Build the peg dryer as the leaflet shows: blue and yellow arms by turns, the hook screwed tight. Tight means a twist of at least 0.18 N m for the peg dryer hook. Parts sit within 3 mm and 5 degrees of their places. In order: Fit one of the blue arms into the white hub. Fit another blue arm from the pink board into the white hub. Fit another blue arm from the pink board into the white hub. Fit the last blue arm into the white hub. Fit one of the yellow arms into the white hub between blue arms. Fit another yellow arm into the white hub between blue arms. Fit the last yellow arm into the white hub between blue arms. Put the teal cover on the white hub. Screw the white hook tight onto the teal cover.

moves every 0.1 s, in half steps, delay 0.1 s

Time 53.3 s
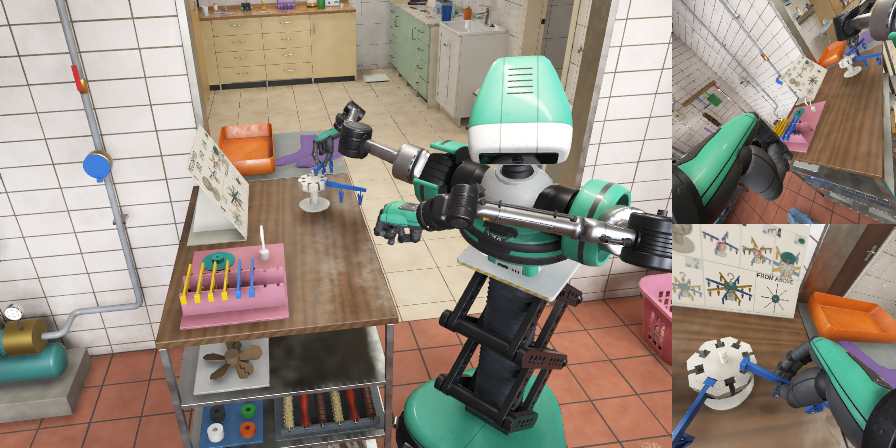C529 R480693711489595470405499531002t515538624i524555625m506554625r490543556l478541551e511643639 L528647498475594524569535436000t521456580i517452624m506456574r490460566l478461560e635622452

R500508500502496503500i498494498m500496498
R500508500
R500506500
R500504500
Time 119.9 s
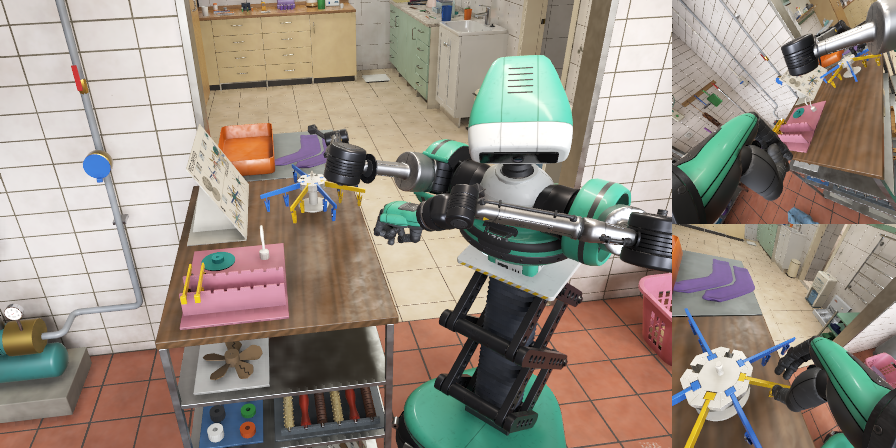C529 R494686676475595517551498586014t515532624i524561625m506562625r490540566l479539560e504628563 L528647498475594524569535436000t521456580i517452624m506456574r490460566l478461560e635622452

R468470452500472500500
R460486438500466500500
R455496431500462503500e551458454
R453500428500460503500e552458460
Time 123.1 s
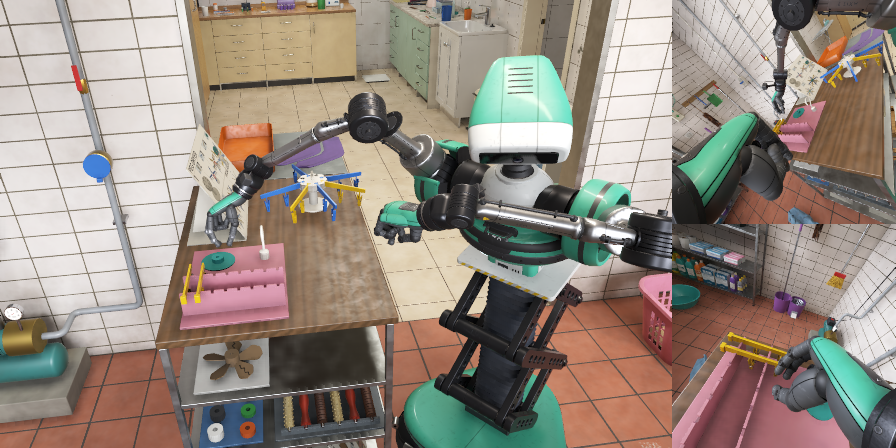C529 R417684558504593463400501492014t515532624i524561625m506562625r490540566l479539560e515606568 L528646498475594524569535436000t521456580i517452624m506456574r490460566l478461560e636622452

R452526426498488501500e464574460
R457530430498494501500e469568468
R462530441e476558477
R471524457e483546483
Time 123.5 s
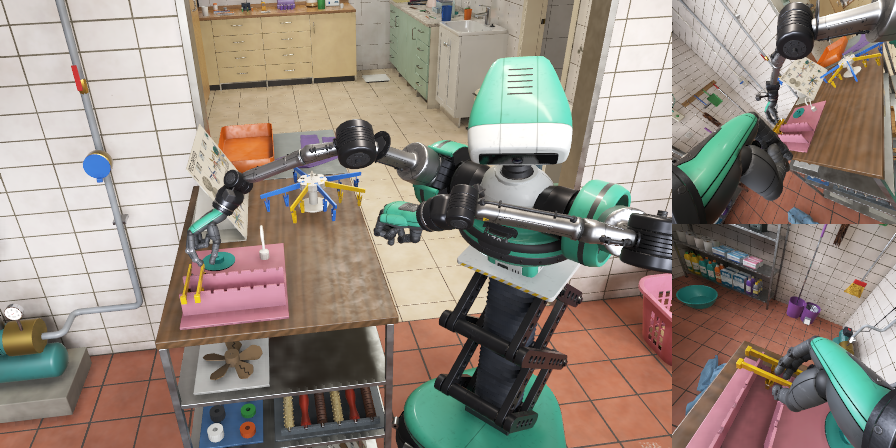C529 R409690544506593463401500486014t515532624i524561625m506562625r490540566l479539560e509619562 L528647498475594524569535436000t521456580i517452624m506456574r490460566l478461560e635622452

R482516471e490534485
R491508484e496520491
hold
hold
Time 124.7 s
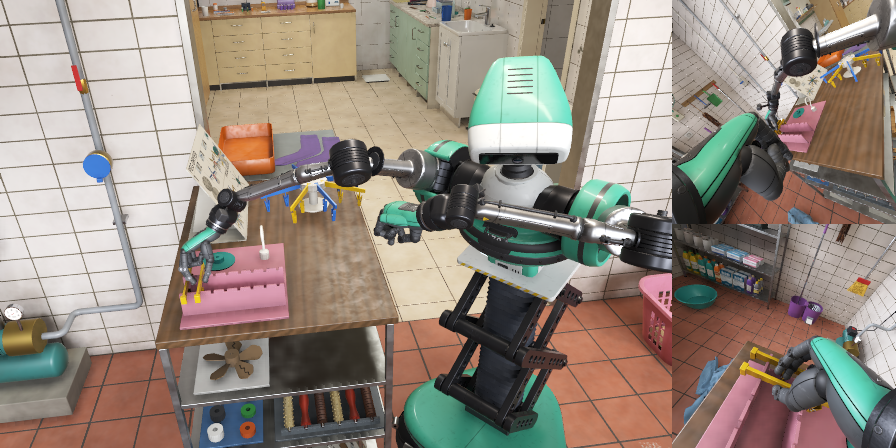C529 R406699541505593462401500486013t515532624i524561625m506559624r490540566l479539560e506629558 L528647498475594524569535436000t521456580i517452624m506456574r490460566l478461560e635622452

hold
hold
R499502498t500503500i500498500m500499501
Rt500505500i500496500m500497501
Ri500496500m500496501
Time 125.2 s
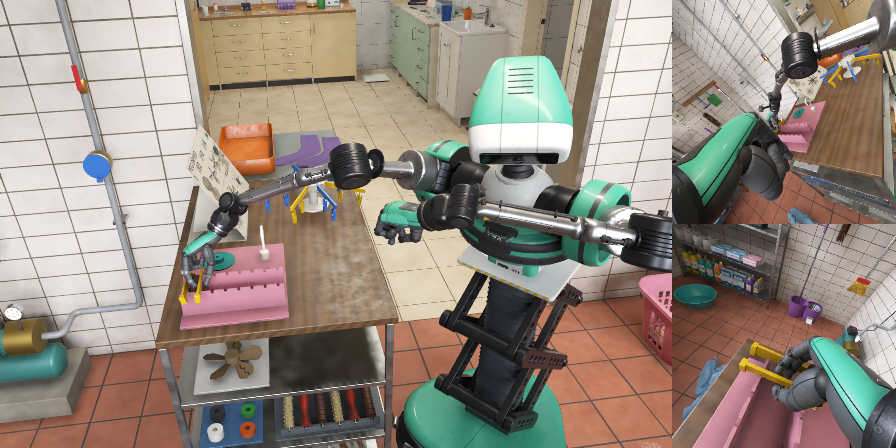C529 R406701541505593462401500487011t515533624i524560625m506558625r490540566l479539560e506630558 L528646498475594524569535436000t521456580i517452624m506456574r490460566l478461560e635622452

Rt500505500i500495500m500501500
Rt500505500i500495500m500501500
Rt500505500i500497500
Rt500503499i499498499m500497499
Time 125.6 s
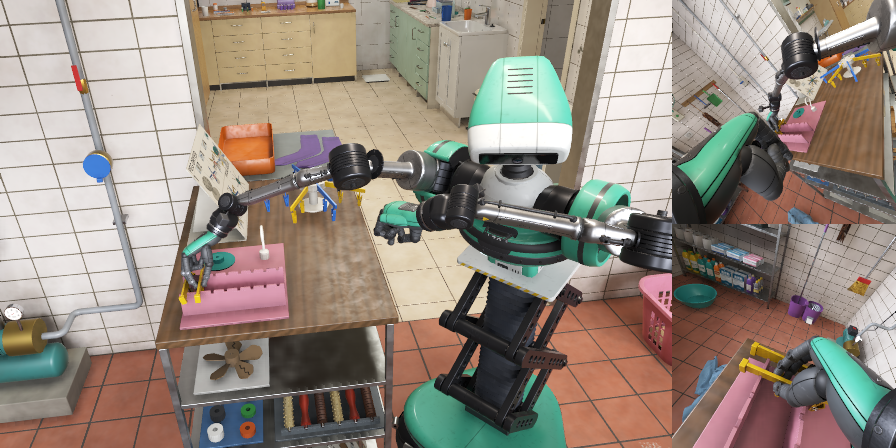C529 R406701541505593462401500487004t515538625i524556626m506557625r490540566l479539560e506630558 L528647498475594524569535436000t521456580i517452624m506456574r490460566l478461560e635622452

Rt500506497i498496498m500494498r500500498l500500498
Rt501510495i498494497m500493497r500500497
Rl501500497
Rt501511496r500500497
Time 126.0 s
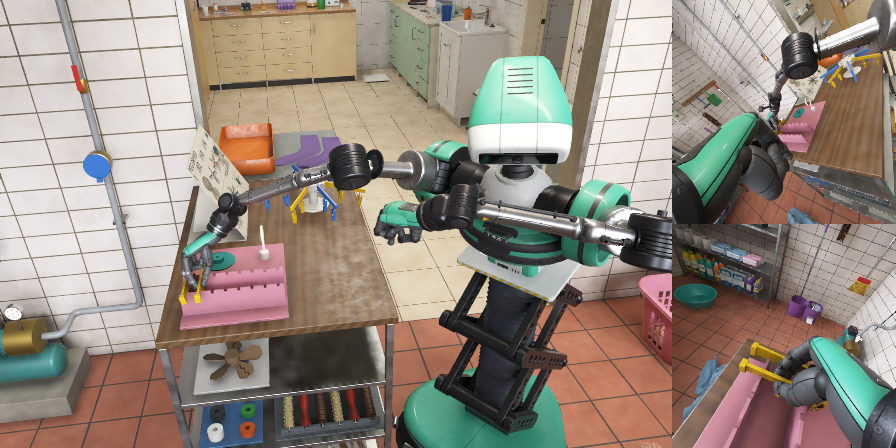C529 R406701541505593462401500487002t515539624i523556625m506556625r490540564l479539558e506630558 L528647498475594524569535436000t521456580i517452624m506456574r490460566l478461560e635622452

Rr500500497l501500497
hold
Rt501510497r500500497l500500498
Rr500501497l500500498
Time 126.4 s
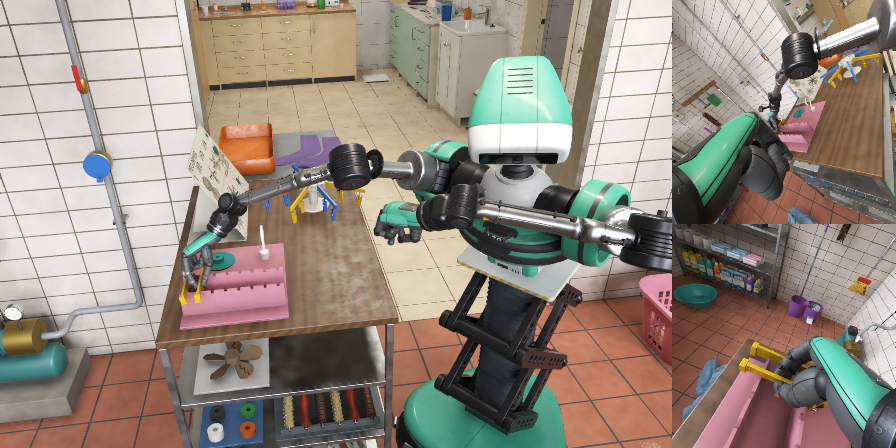C529 R406701541505593462401500487002t515539624i523556625m507556625r490540560l479539555e506630558 L528647498475594524569535436000t521456580i517452624m506456574r490460566l478461560e635622452

hold
Rr500501498l500501498
hold
hold
Rr500501498l500501499
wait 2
R503490500r499501499l500501499
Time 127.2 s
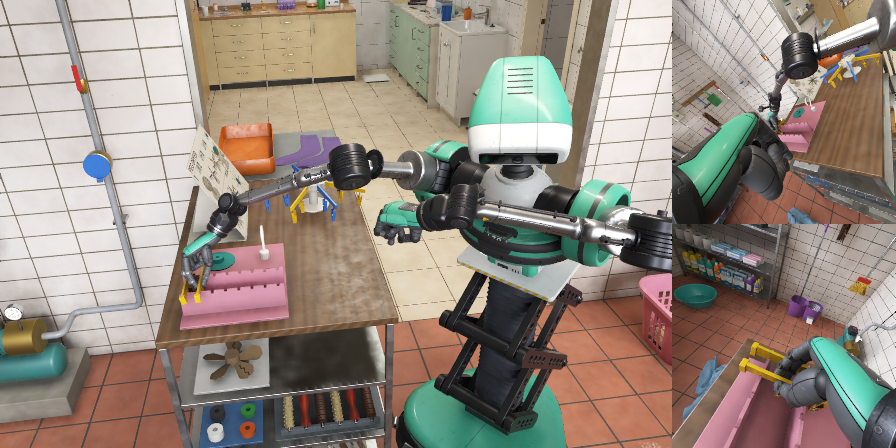C529 R406701541505592462401500487002t515539624i523556625m507556625r490542556l478541552e506630558 L528647498475594524569535436000t521456580i517452624m506456574r490460566l478461560e635622452

R503480500
R502458499
R501440502
R502420506
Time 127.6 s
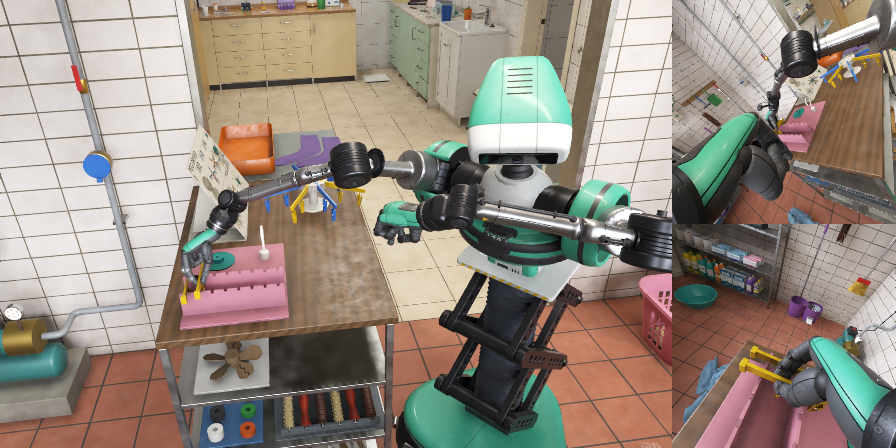C529 R406696541505592462401500487002t515539624i523556625m507556625r490543555l478542551e507627558 L528647498475594524569535436000t521456580i517452624m506456574r490460566l478461560e635622452

R505410511e515458507
R511408526
R521416546
R531436571
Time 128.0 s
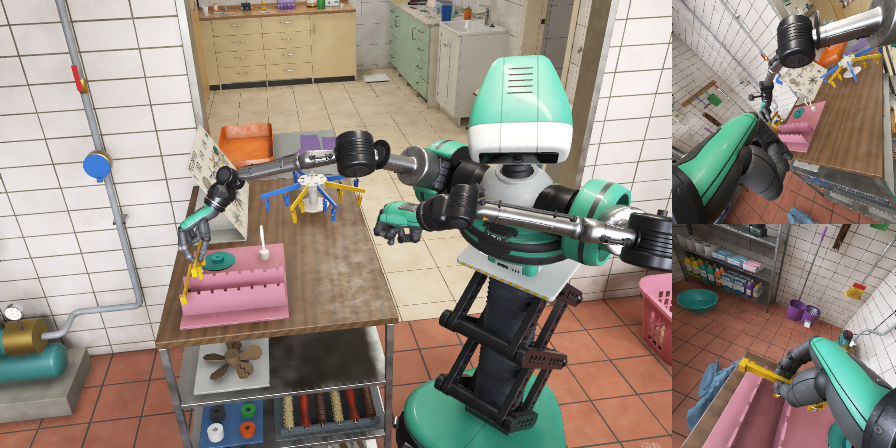C529 R407679545505593462401500487002t515539624i523556625m507556625r490543555l478542551e511618559 L528646498475594524569535436000t521456580i517452624m506456574r490460566l478461560e635622452

R540450587500502500500e526444523
R547466604500506500500e528442529
R552478613502508499500e527448530
R555486621502510499500e525454531
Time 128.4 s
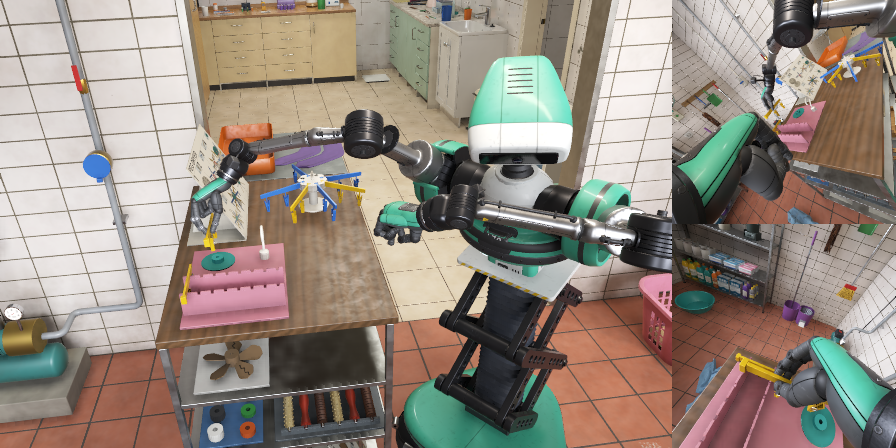C529 R416670563503592462401499489002t515539624i523556625m507556625r490543555l478542551e517606564 L528647498475594524569535436000t521456580i517452624m506456574r490460566l478461560e635622452

R559494623502512499500e522460534
R560498625502512499500e520464538
R559500627502512499500e515468541
R559500627502512499500e511472543
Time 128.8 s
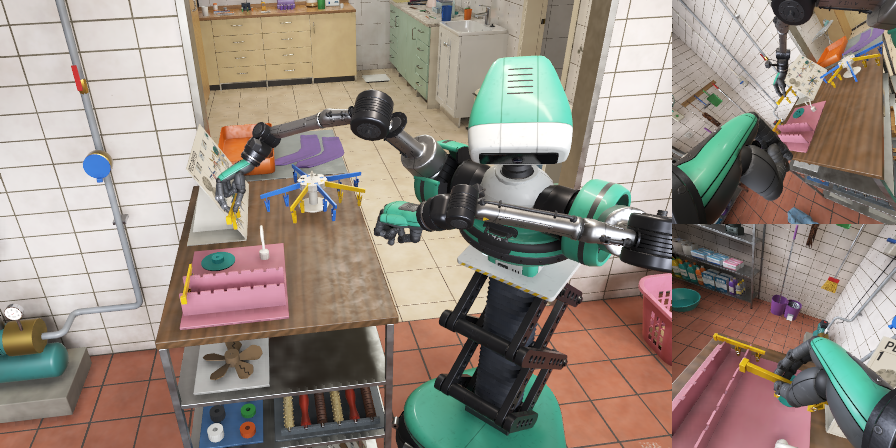C529 R427668587500593463400499497002t515539624i523556625m507556625r490543555l478542551e521598572 L528647498475594524569535436000t521456580i517452624m506456574r490460566l478461560e635622452

R559500627502514499500e508480541
R560500625502514499500e491502521
R560500625502512499500e470526502
R559496623503512500500e464530508
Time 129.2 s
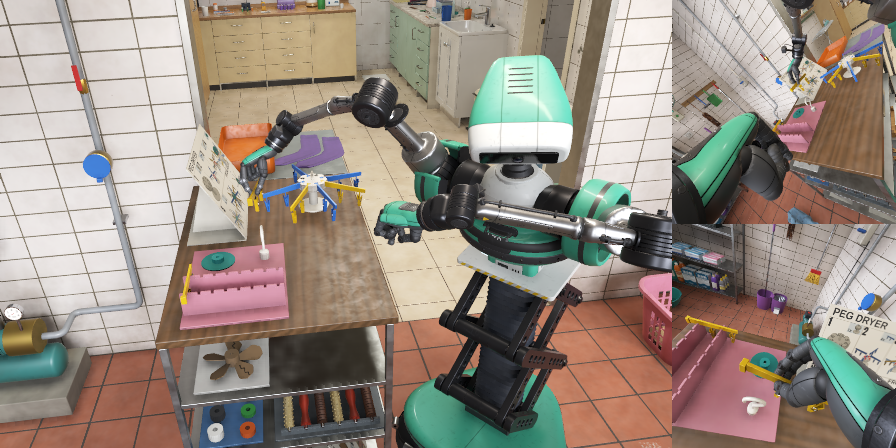C529 R439668613497593463400499507002t515539624i523556625m507556625r490543555l478542551e520598577 L528647499475594524569535436000t521456580i517452624m506456574r490460566l478461560e635622452

R557496624503512500500e475514537
R558498626500514500500e475514550
R561498626500514500500e473516559
R560500625502512499500e471522563
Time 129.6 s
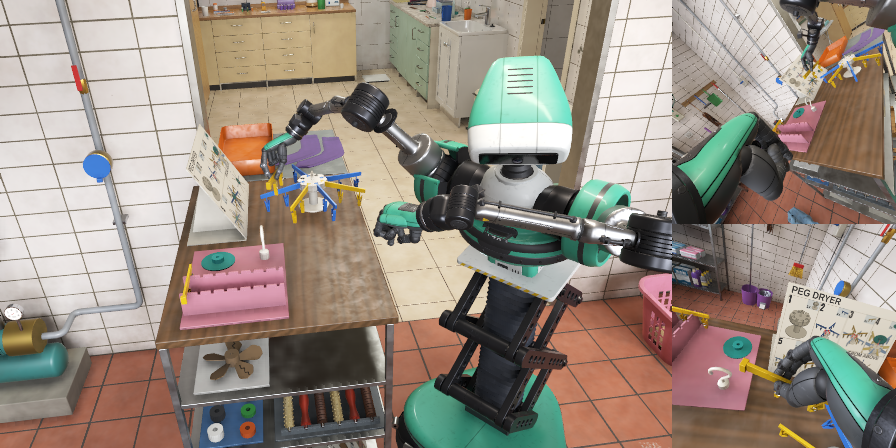C529 R450668638493593464401499516002t515539624i523556625m507556625r490543555l478542551e514601585 L528646498475594524569535436000t521456580i517452624m506456574r490460566l478461560e635622452

R557498624502512499500e471528570
R557500624502514499500e472534574
R559500623503514500500e475540579
R559500623501512502500e482544584
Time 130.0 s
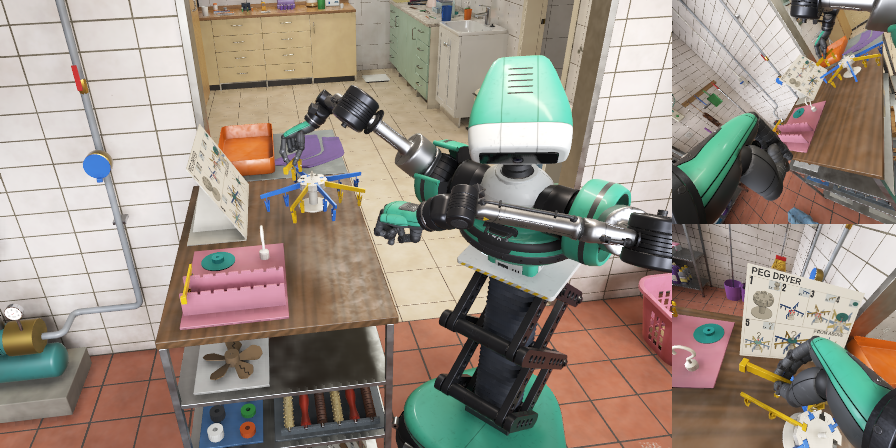C529 R462668664490593466403499525002t515539624i523556625m507556625r490543555l478542551e509608600 L528647498475594524569535436000t521456580i517452624m506456574r490460566l478461560e635622452

R556504620501512502500e486550591
R550512614500510500500e491558590
R544522606502508499500e498560590
R537536596e503568586
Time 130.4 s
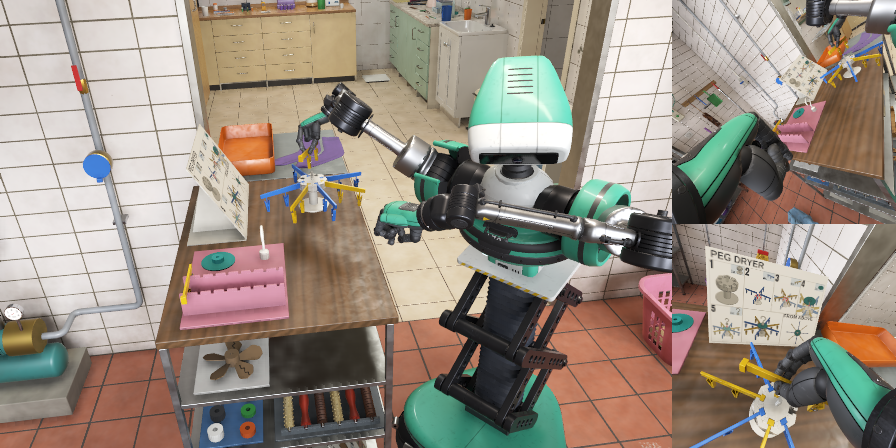C529 R473669688487594467405499532002t515539624i523556625m507556625r490543555l478542551e507619619 L528646498475594524569535436000t521456580i517452624m506456574r490460566l478461560e635622452

R532544586e508572580
R526554570e512568568
R521558556e512564555
R514560540e511552539
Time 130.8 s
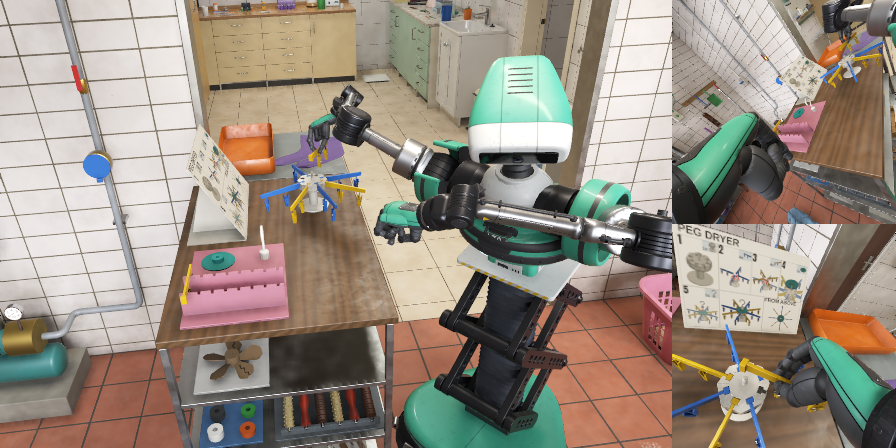C529 R479679704487594467406499533002t515539624i523556625m507556625r490543555l478542551e509633634 L528647498475594524569535436000t521456580i517452624m506456574r490460566l478461560e635622452

R509558526
R505550514
R504536509
R502522506
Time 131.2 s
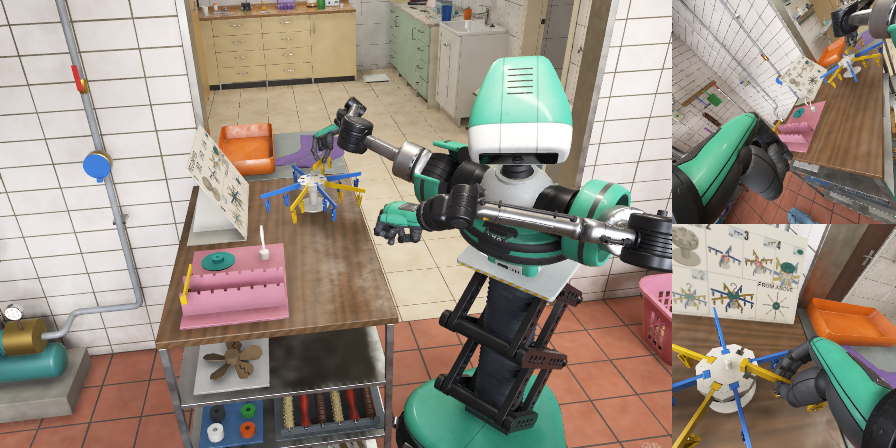C529 R480690709487594468406499534002t515539624i523556625m507556625r490543555l478542551e511639638 L528647498475594524569535436000t521456580i517452624m506456574r490460566l478461560e635622452

hold
R501502502
hold
hold
R498506501500500503500
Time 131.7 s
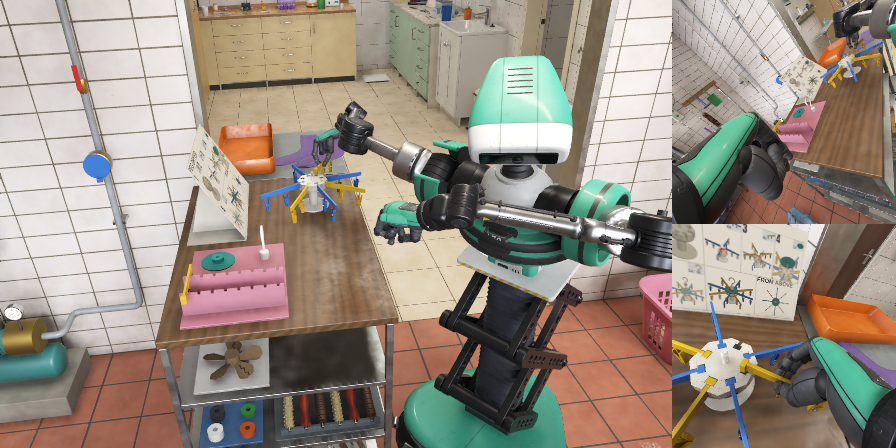C529 R481692710487594468406498534002t515539624i523556625m507556625r490543555l478542551e511640638 L528647498475594524569535436000t521456580i517452624m506456574r490460566l478461560e635622452

R498512501498498504500
R500514503
R501510502
R500508500e497510500
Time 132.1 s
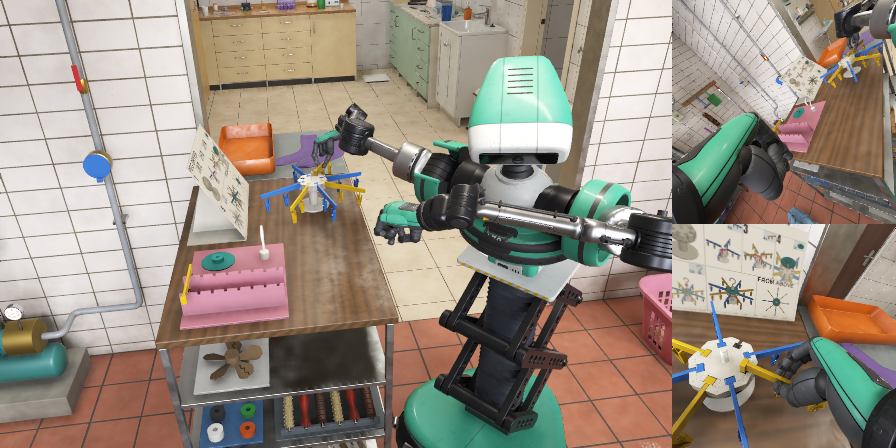C529 R480694710486593467406497533002t515539624i523556625m507556625r490543555l478542551e511641639 L528647498475594524569535436000t521456580i517452624m506456574r490460566l478461560e635622452

R500506500
hold
R500502500
hold
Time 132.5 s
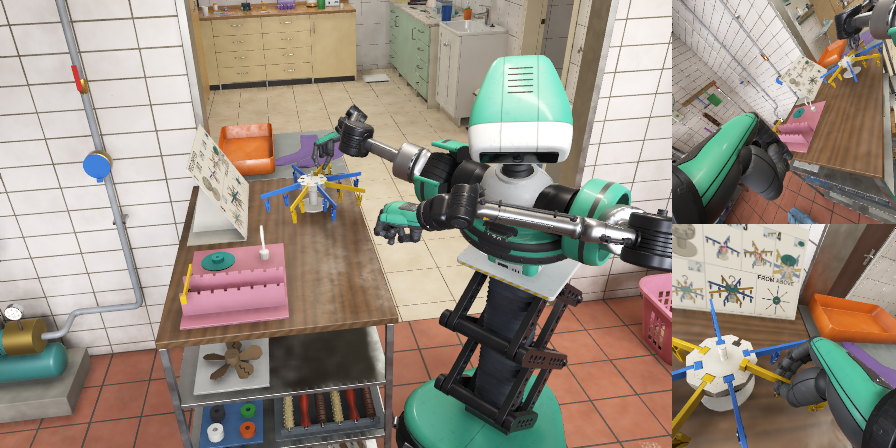C529 R480695710485593467406497533002t515539624i523556625m507556625r490543555l478542551e511642639 L528647498475594524569535436000t521456580i517452624m506456574r490460566l478461560e635622452

hold
hold
R500506500506500498500t502517493i499492497m499491496r500500501l501499501
R500512500510500497500t503526488i498488495m499487493
R500516497509500496500
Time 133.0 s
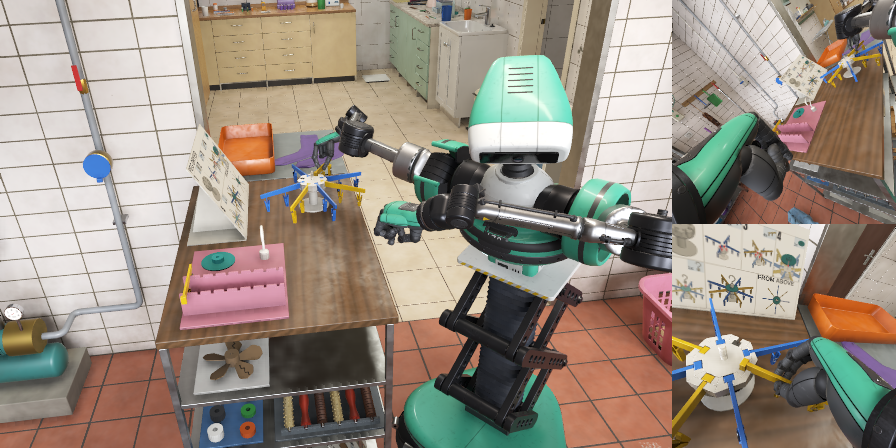C529 R480697710486594469406497533001t515539624i524555625m506555625r490542556l478542551e510641638 L528647498475594524569535436000t521456580i517452624m506456574r490460566l478461560e636622452

R502516499i497488495m499486493r500501500
R504512499502506499500l500501499
R507504500500512500500m497486493r500501499
R510498497501522502500
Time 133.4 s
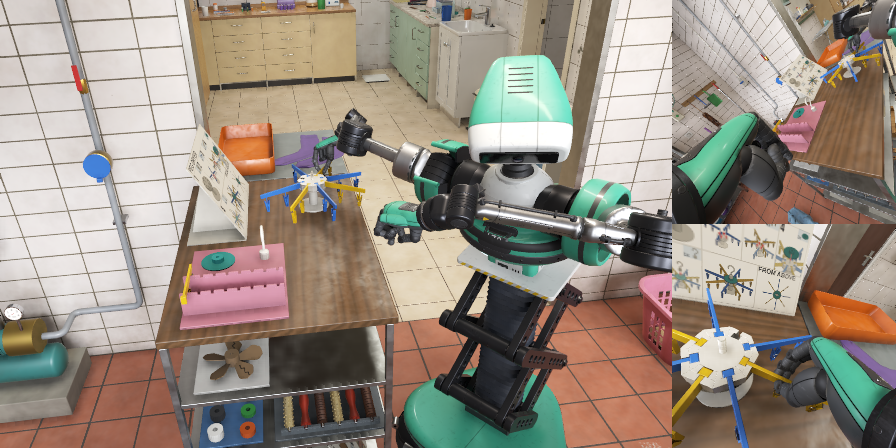C529 R481700710487595472407497535000t516540624i524555625m509555625r490543556l478542551e509640636 L528647498475594524569535436000t521456580i517452624m506456574r490460566l478461560e635622452

R515498494500532500500
R520498490500540500500
R523498488500546500500
R527498486500550500500
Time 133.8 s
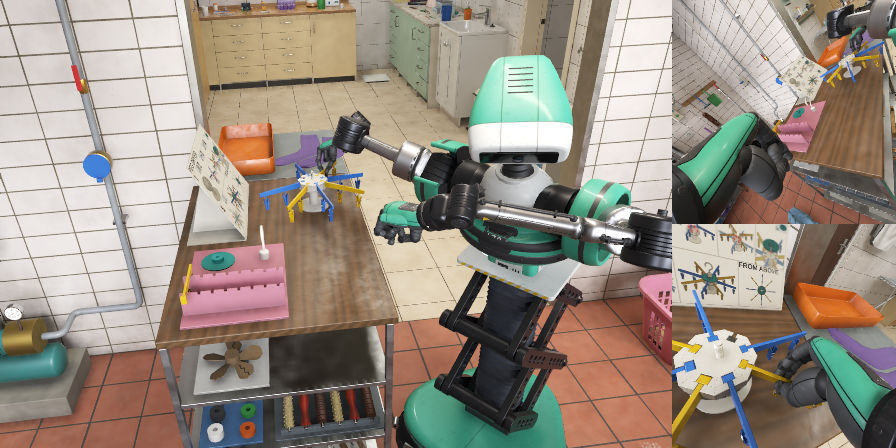C529 R484699709480595476417497556000t514540624i523554625m507556625r490543556l478542551e506633629 L528647498475594524569535436000t521456580i517452624m506456574r490460566l478461560e635622452

R529498482500552500500t505526488e486454443
R530498476500550500500e488458442
R532498472500550500500
R531498468502550499500
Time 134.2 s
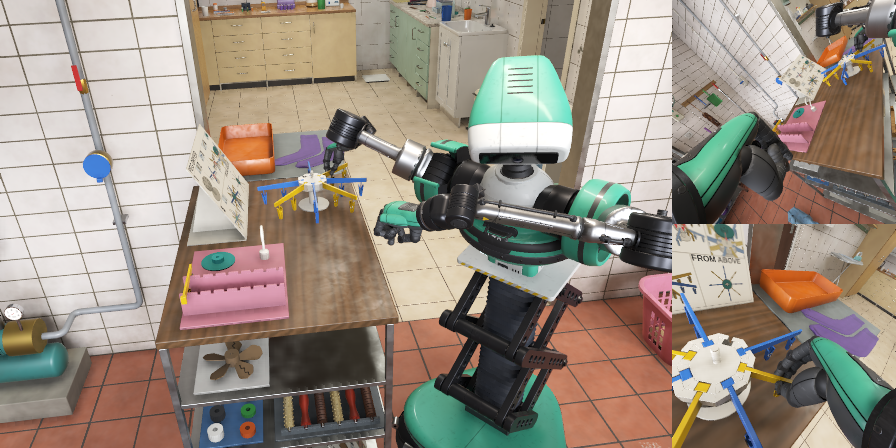C529 R489699705472595484442497581000t514540624i523554625m507556625r490543556l478542551e503625617 L528647498475594524569535436000t521456580i517452624m506456574r490460566l478461560e635622452

R529500465500550500500
R524500461499550498500
R521498460499550498500
R517498458500550500500
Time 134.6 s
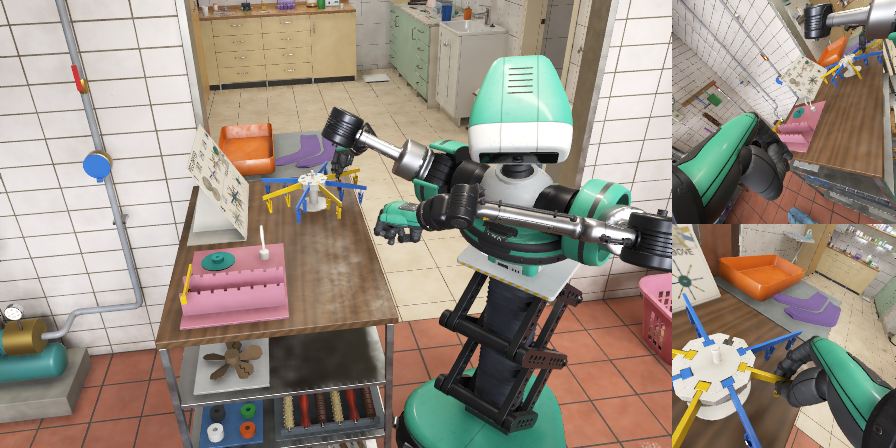C529 R495699698469595495474497596000t514540624i523554625m507556625r490543556l478542551e501621602 L528647498475594524569535436000t521456580i517452624m506456574r490460566l478461560e635622452

R513500456500552500500e509472427
R507500455498552501500t506526488i498490496m498485491
R503500456497550500500
R502500462499544498500
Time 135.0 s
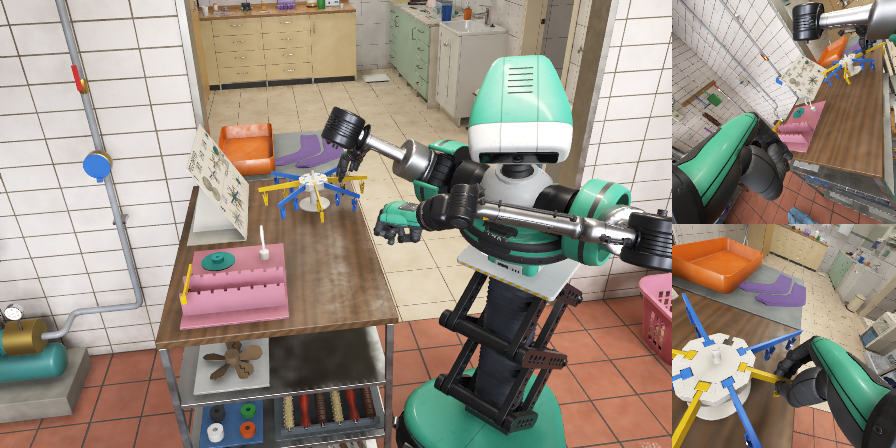C529 R497700690469595506510497599000t513540624i523554625m502556625r490543556l478542551e504614588 L528647498475594524569535436000t521456580i517452624m506456574r490460566l478461560e635622452

R497498468500536500500t508526488m505490495e525468470
R492498471500532500500e499512451
R489500471500534500500e473570421
R489500471500536500500t503520492i498491496m500491496
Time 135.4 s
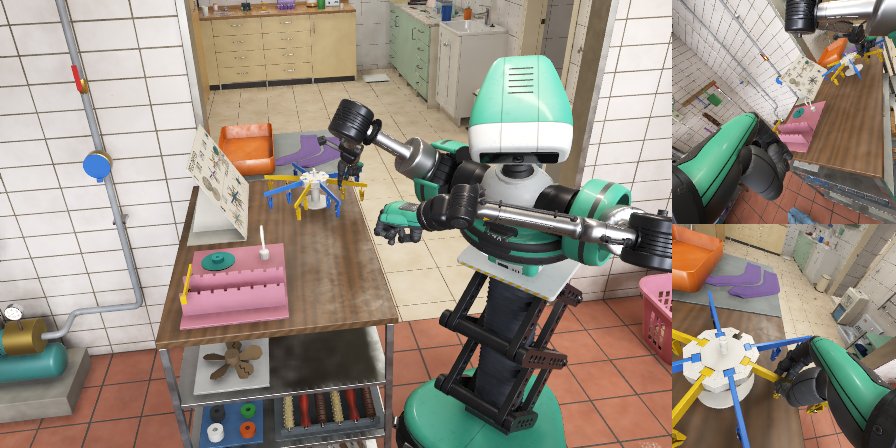C529 R497699683472595514535497594000t516540624i523555625m506555625r490543556l478542551e505615578 L528646499475594524569535436000t521456580i517452624m506456574r490460566l478461560e636622452

R494500475498530501500t500507498i499497499m499496498
R496500484498520501500t499499500i500501500m499500500
R498500494t500499500i500501500m498501500
Rt500498500i500502500m498502500
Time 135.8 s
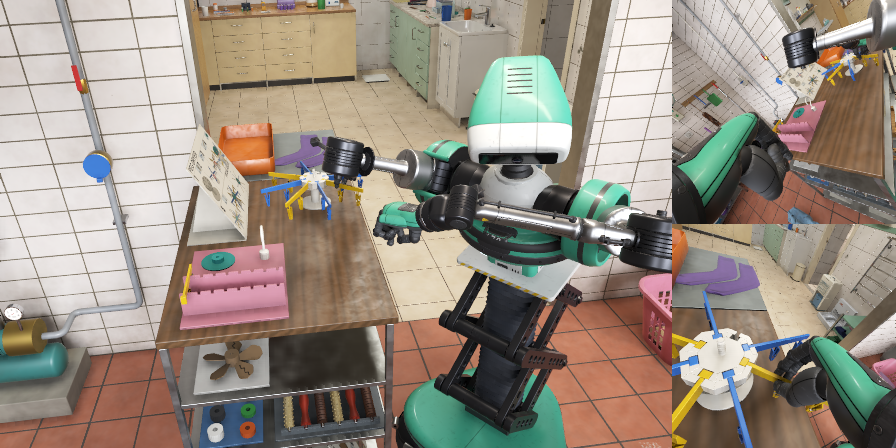C529 R496699679475595519551496586003t516538624i523556625m505556625r490543556l478542551e502629568 L528647498475594524569535436000t521456580i517452624m506456574r490460566l478461560e635622452

Rt500498500i500502500
Rt500497499i500504500m499503499
Ri500503500
R502498499t500498500
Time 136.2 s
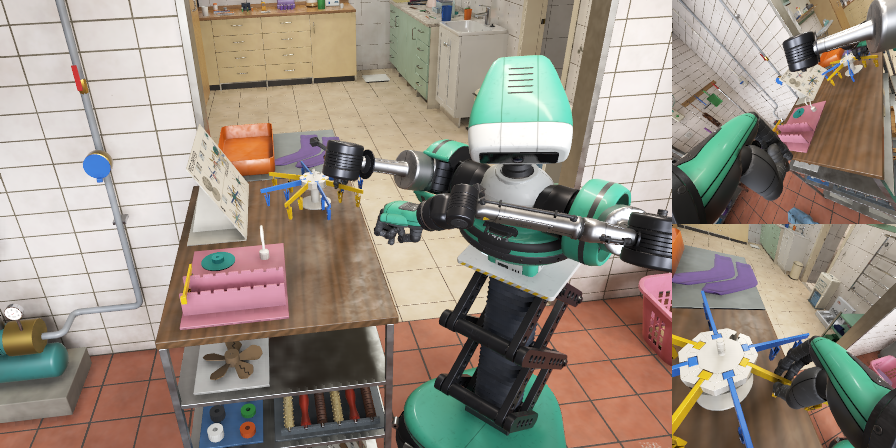C529 R496700679475595518551497586009t516535624i523559625m503559625r490543556l478542551e502629568 L528647498475594524569535436000t521456580i517452624m506456574r490460566l478461560e635622452

hold
hold
hold
R500490500
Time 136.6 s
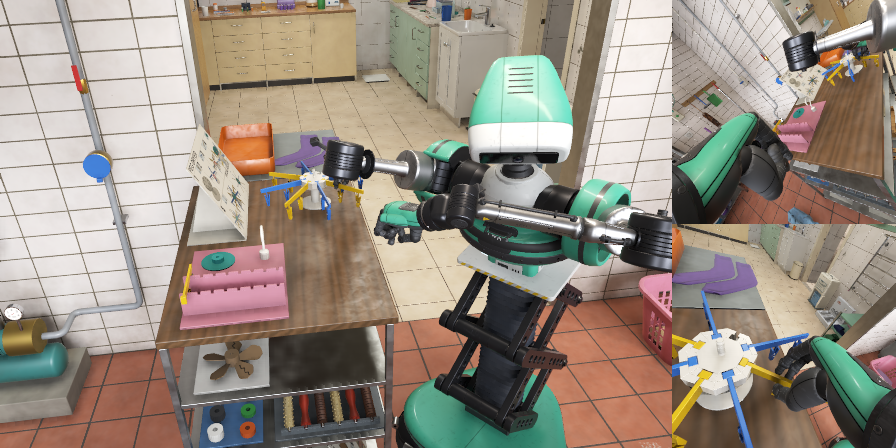C529 R496699679475595518551497586012t515534624i523561625m503560625r490543556l478542551e502629568 L528647498475594524569535436000t521456580i517452624m506456574r490460566l478461560e635622452

R500476500
R500456500
R498442497
R492436489500494500500t500499500m501500500r500498502l500499502e516480478
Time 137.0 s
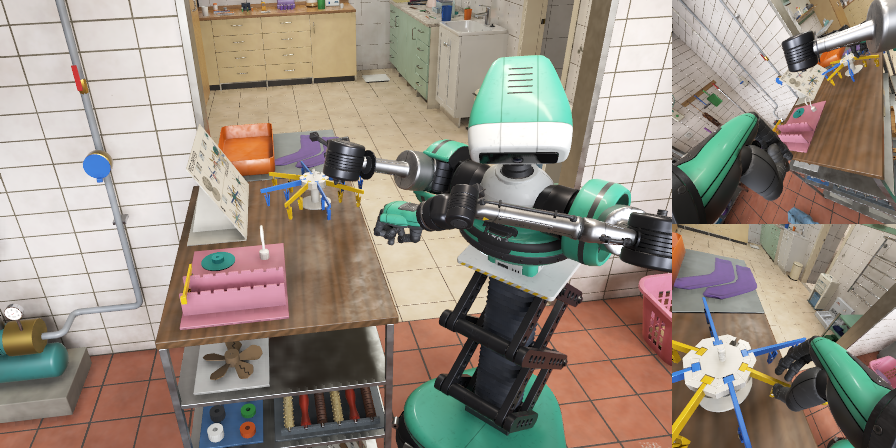C529 R496692679475595518551497586012t515534624i523561625m503560625r490543556l478542551e503628566 L528647498475594524569535436000t521456580i517452624m506456574r490460566l478461560e635622452

R485440476500488500500m502500500r500499504l500499503e523474474
R474456460500480500500m502501501r500498507l500498504e532468465
R463472448500472500500t500499500m502501500l501498506e539466458
R455488437500464500500m501501500r500500504
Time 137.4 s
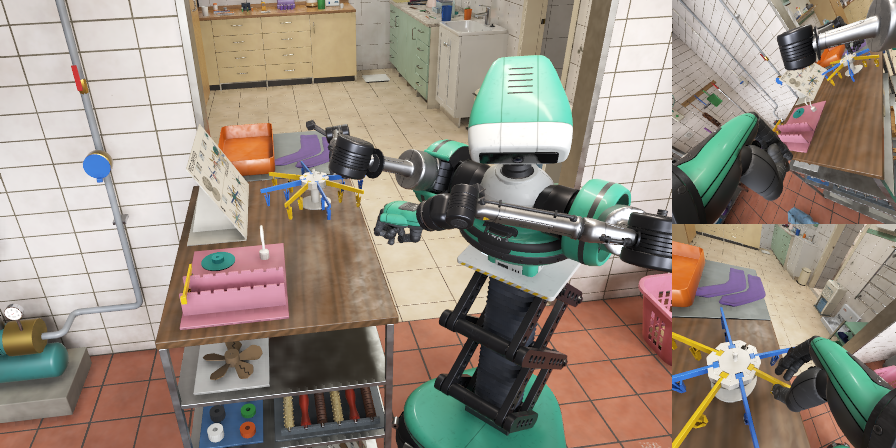C529 R490682671472595515540497592013t515533624i523561625m505561625r490541562l478540555e509622559 L528646498475594524569535436000t521456580i517452624m506456574r490460566l478461560e635622452

R452498429498462501500i500501500r500500502l500500503
R446500425500460503500r500500502l500500502
R448500427500460503500e552458473
R448502427498460501500r500500502e552454483
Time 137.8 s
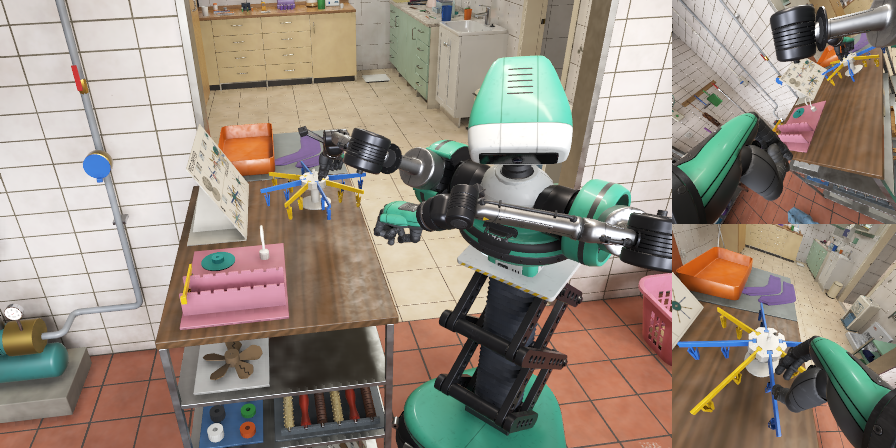C529 R480682656468595507513497599014t515533624i523562625m506561625r490541565l478539559e519615551 L528647498475594524569535436000t521456580i517452624m506456574r490460566l478461560e635622452

R448502427498460501500r500499501l501500501e555442498
R448502427498460501500r500499501e561422520
R449500428498460501500e563410543
R449500428498460501500e559414561
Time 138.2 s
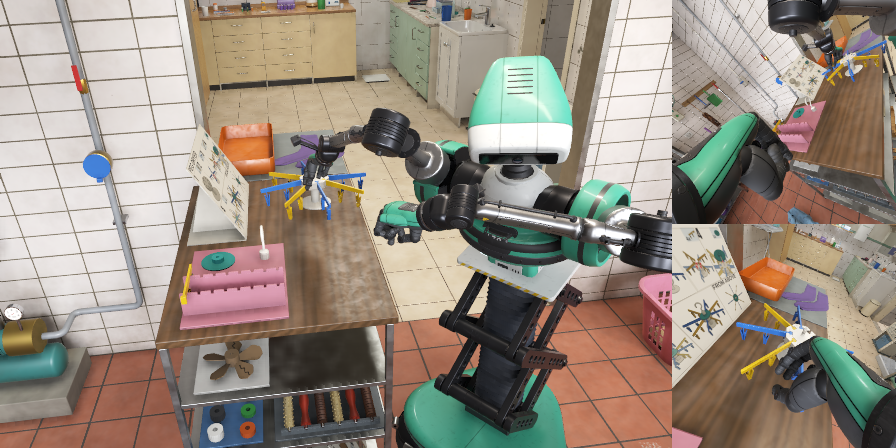C529 R469682641467594497485498599014t515533624i523562625m506561625r490540566l479539560e530601554 L528646498475594524569535436000t521456580i517452624m506456574r490460566l478461560e635622452

R446500428498460501500e551428567
R445500426498460501500
R445500426498460501500
R446502428498460501500
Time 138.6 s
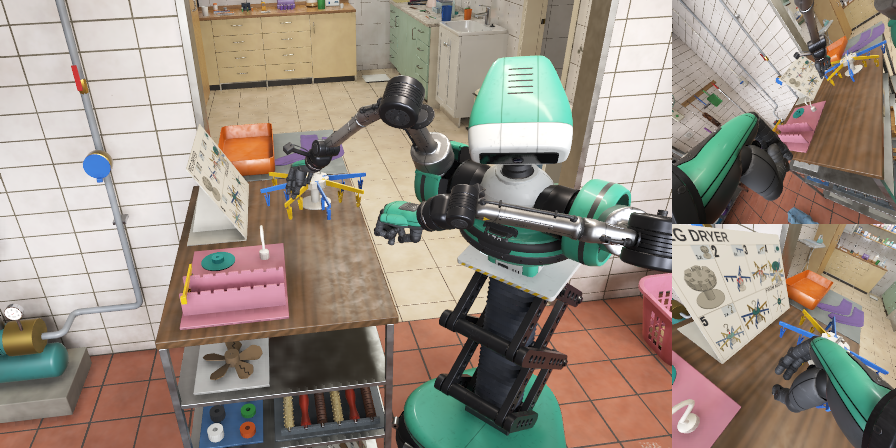C529 R458682626469594488458498591014t515533624i523562625m506561625r490540566l479539560e538590565 L528647498475594524569535436000t521456580i517452624m506456574r490460566l478461560e635622452

R446502428498460501500
R446502428497460502500
R445500426497460502500
R445500426497460500500e485494545
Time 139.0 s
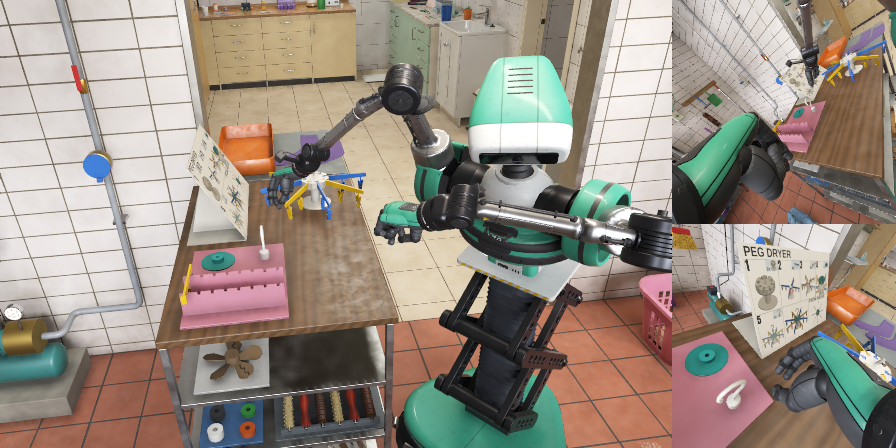C529 R447683610473594478434498575014t515533624i523562625m506561625r490540566l479539560e538586577 L528646498475594524569535436000t521456580i517452624m506456574r490460566l478461560e635622452

R446500428497460500500e478504531
R446502428498460501500e472508530
R445502426498458501500
R445502426498458501500
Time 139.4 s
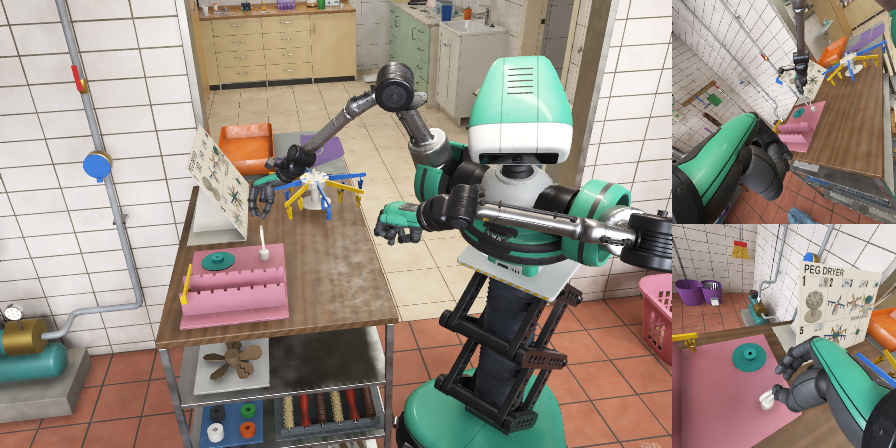C529 R436683595480594471416499554014t515533624i523562625m506561625r490540566l479539560e533588581 L528647498475594524569535436000t521456580i517452624m506456574r490460566l478461560e635622452

R445502426497460500500e461520511
R445500426497462500500e457530484
R444500425497460500500e455540461
R444502425497460502500e452548451
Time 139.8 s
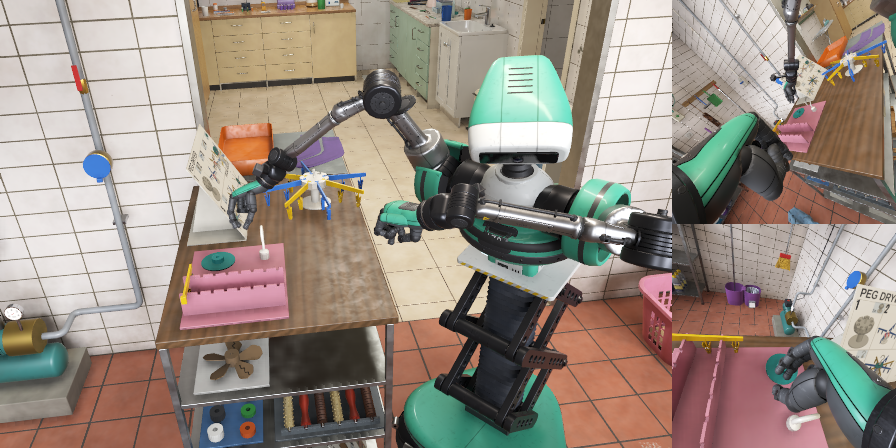C529 R426683579490593465404500528014t515533624i523562625m506561625r490540566l479539560e524594578 L528647498475594524569535436000t521456580i517452624m506456574r490460566l478461560e635622452

R444502425497460502500e452558446
R444500425497460500500e451562456
R444504425497462500500e450570465
R445508426497468500500
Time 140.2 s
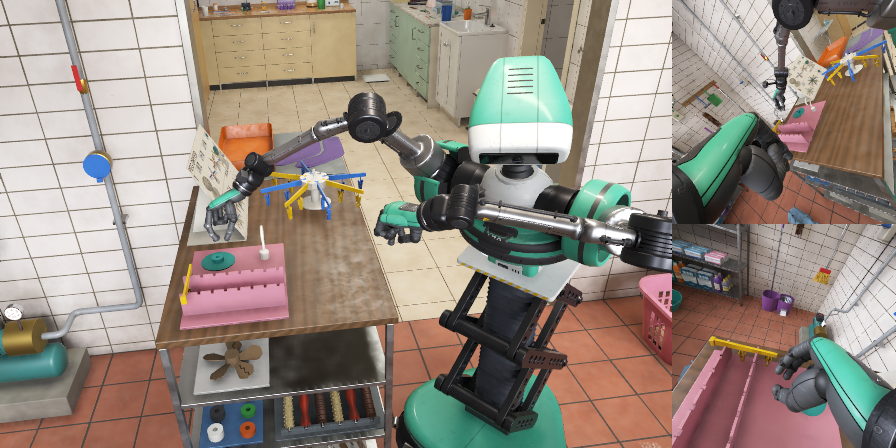C529 R415683564500593463400500501014t515533624i523562625m506561625r490540566l479539560e515606569 L528647498475594524569535436000t521456580i517452624m506456574r490460566l478461560e635622452

R446516425498474501500e455574475
R448522427498482501500e459578478
R450528427500490500500e463586475
R456532435499496498500e467584482
